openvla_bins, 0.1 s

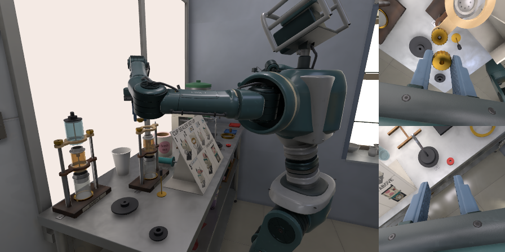R 357 -174 1237, -40 68 61, 72 -18 67, 35. L -198 -32 837, -1 96 26, 98 -3 17, 27. Base. Camera 508, 0 -97 -26

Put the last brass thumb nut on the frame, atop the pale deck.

128 128 128 128 128 128 82 128 128 128 128 128 128 49 131 122 140
